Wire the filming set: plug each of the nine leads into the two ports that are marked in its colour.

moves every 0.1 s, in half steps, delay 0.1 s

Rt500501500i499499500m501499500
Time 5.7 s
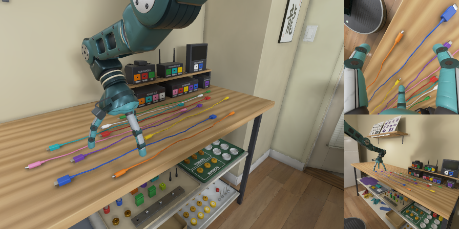C524 R467570366500600500427500568148t500416653i573542653m427542653e499487336

Rt500505500i493496501m507496501
Rt500524506i476486506m524486506
Rt500535507i476486505m524486505
Rt500535505i476486503m524486503
Rt500539498i476486500m524486500
Rt500541489i477487497m523487497
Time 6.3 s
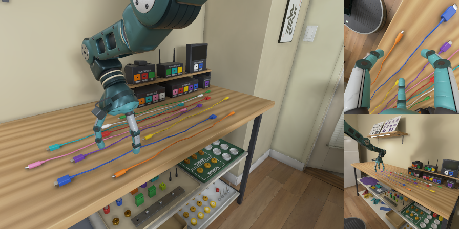C524 R467570366500600500427500568090t500450659i548527658m452527658e499487336

Rt500540483i482489496m518489496
Rt500536476i488493495m512493495
Rt500531472i493496497m507496497
Rt500524475
Rt500518479
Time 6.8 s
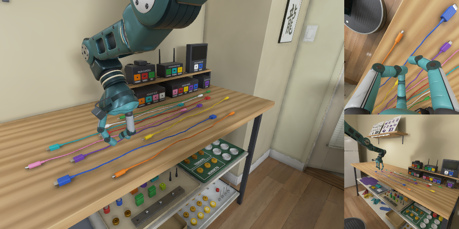C524 R467570366500600500427500568025t500511633i522513653m478513653e499487336

Rt500510483
hold
R492504496508504498500t500501493
R480512493520512497500t500499496
R467520482536520494500t500499497
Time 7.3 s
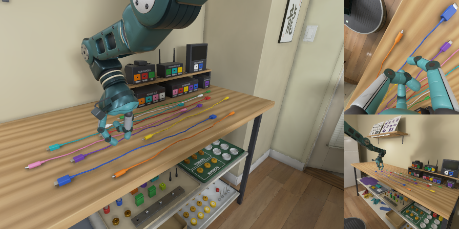C524 R467570366501600502428499569035t500530607i520512653m480512653e499487335

R460520470546528494500
R460516456552534495500
R465510444552540499500
R474504431548544503500t500500501
R486500423547546510500
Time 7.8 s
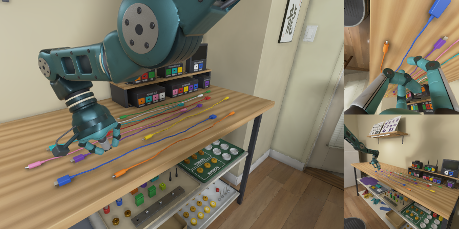C524 R458574357510591540447471580034t500529604i520512653m480512653e498499317

R497496414543548514500t500501502
R507492403539550518500
R518492395535552522500
R530492388529554524500
R536492394523550525500
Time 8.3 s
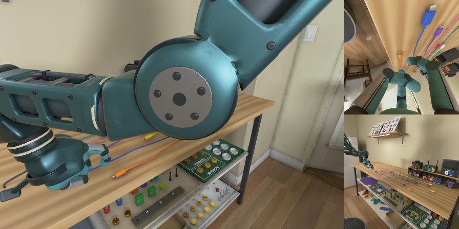C524 R458572334523573564490436577035t500530606i520512653m480512653e507512297

R537494404515544525500
R534498424509536520500
R525498447505526514500
R514500469502516508500
R509500485500508504500
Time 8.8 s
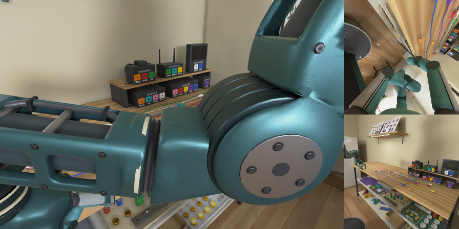C524 R467571311532570563529429564035t500530606i520512653m480512653e519519287

R504500494500504502500
hold
hold
hold
B500500498
B500500494
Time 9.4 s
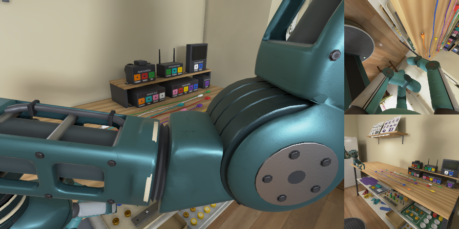C524 R468571309533571562534429562035t500530606i520512653m480512653e521519286

B500500488
B500500482
B500500476
R500500502 B500500471
B500500465
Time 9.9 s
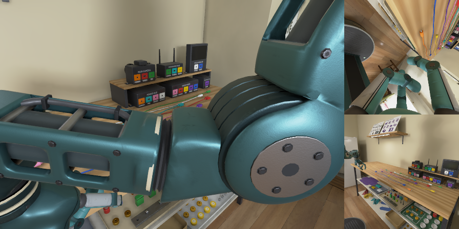C524 R470571314536571561536429561035t500530606i520512653m480512653e522519288

B500500460
B500500454
B500500449
B500500445
B500500441
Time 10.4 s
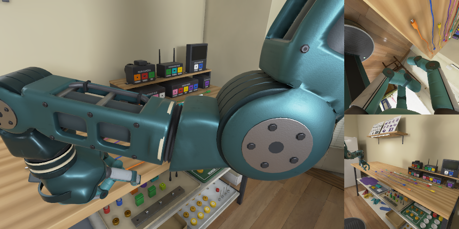C524 R477571328545571554545429554035t500530606i520512653m480512653e524519295

B500500436
R502500502 B500500432
B500500429
B500500426
B500500422
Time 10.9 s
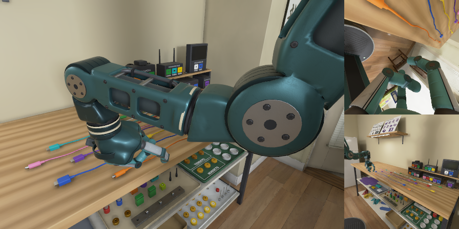C524 R493571348557571542557429542035t500530606i520512653m480512653e531519304

B500500419
B500500417
B500500415
B500500414
B500500413
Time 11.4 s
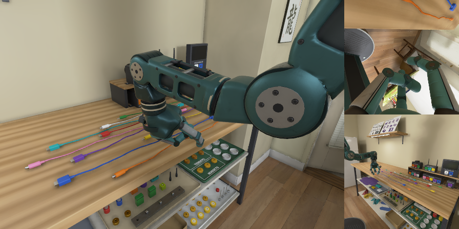C524 R518571366567571523567429523035t500530606i520512653m480512653e541519313

B500500412
B500500412
B500500412
B500500412
B500500413
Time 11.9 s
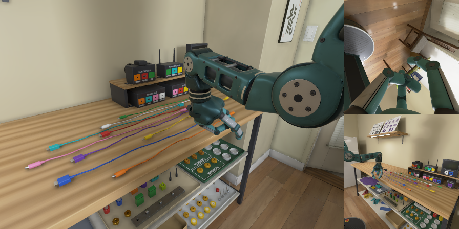C524 R550571376571571500571429501035t500530606i520512653m480512653e555519319

B500500414
B500500416
B500500419
B500500421
B500500424
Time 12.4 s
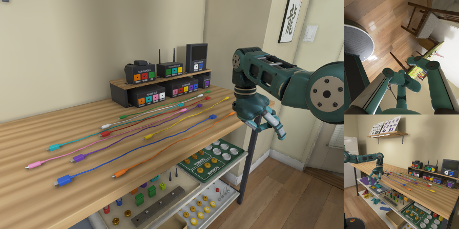C524 R583571376567571479567429479035t500530606i520512653m480512653e570519320

B500500427
B500500431
B500500435
B500500439
B500500443
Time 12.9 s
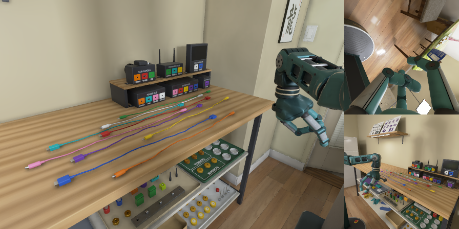C524 R609571368559571462560429462035t500530606i520512653m480512653e582519317

B500500448
R498500500 B500500453
B500500458
B500500463
B500500469
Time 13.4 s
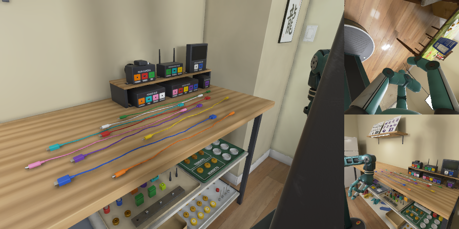C524 R626571358551571451551429451035t500530606i520512653m480512653e590519313

B500500475
B500500481
B500500486
R498500502 B500500492
hold
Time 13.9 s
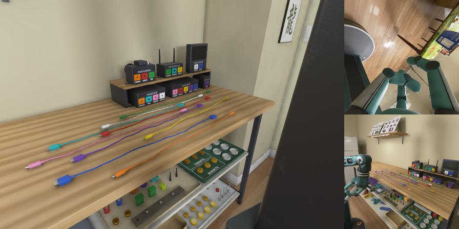C524 R633571352547571447547429447035t500530606i520512653m480512653e593519311

B503500505
B507500512
B512500520
B516500526
R502500502 B520501533
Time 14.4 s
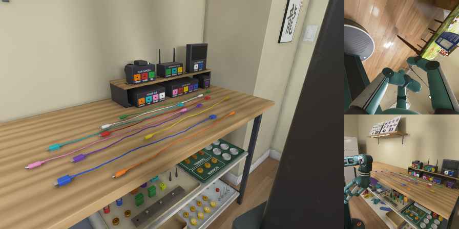C524 R633571355548571448548429448035t500530606i520512653m480512653e594519313

B523501540
B527501545
B531501550
B535502557
B538502562
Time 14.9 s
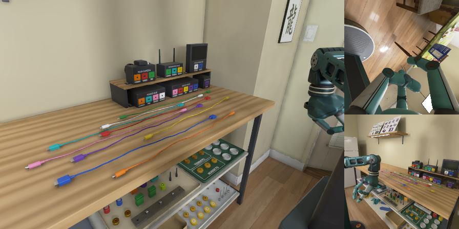C524 R631570371555571456555429456035t500530606i520512653m480512653e599519323

R500502504 B540503566
B543503570
B545503573
B547503576
B549504581
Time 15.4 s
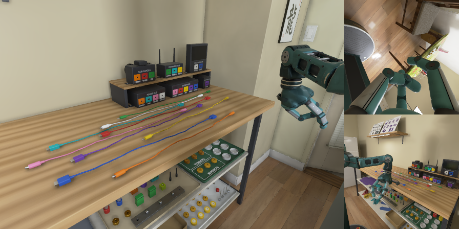C524 R623571396564571471565429471035t500530606i520512653m480512653e604519343

B551504583
B552504583
B552504584
B552505586
B552505586
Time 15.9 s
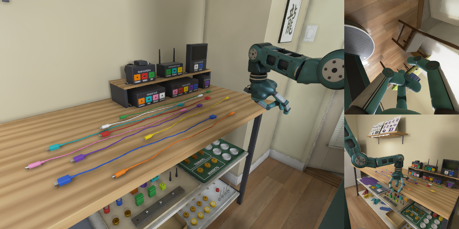C524 R605571424570571492570429492035t500530606i520512653m480512653e603519367

B552505584
B552504582
B551504581
B549504579
B547504577
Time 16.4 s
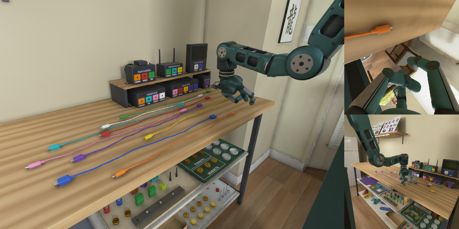C524 R579571445569571514569429514035t500530606i520512653m480512653e595519390

B545504573
B543504570
B541503565
B538503559
B534503555
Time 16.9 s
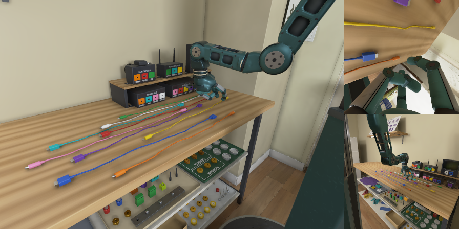C524 R552571455563571533563429533035t500530606i520512653m480512653e582519407

B531503550
R502498498 B528502543
B524502535
B519502529
B515502523
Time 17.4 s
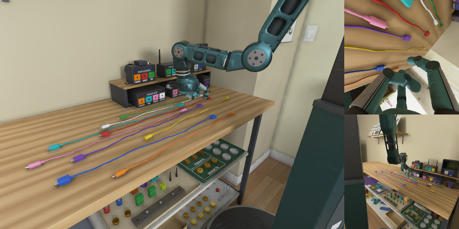C524 R532571458556571544555429544035t500530606i520512653m480512653e571519416

B512501517
B508501511
R502500500
hold
hold
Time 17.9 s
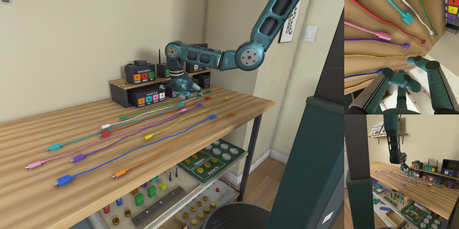C524 R526571459553571547553429547035t500530606i520512653m480512653e567519419

hold
hold
hold
hold
hold
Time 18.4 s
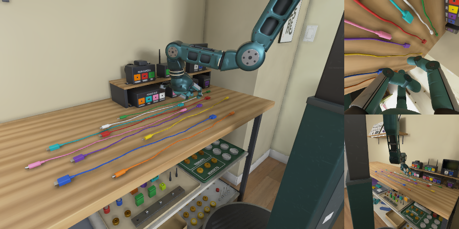C524 R526571458553571547553429547035t500530606i520512653m480512653e567519419

hold
hold
hold
Ri489494500m511494500 B500500500
Ri483490493m517490493
